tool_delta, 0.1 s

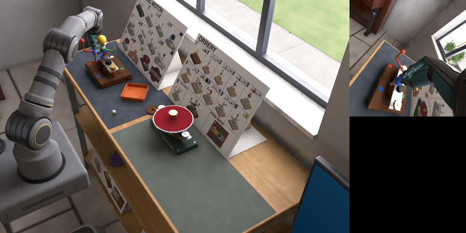R -339 863 1416, 0 100 0, -22 0 98, 0, tips 13 34 105, 20 43 106, 5 45 106. Base. Camera 1043, 0 66 75, 100 0 0

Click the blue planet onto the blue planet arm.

R500500502t500506498i499496499m500497499 B500500500
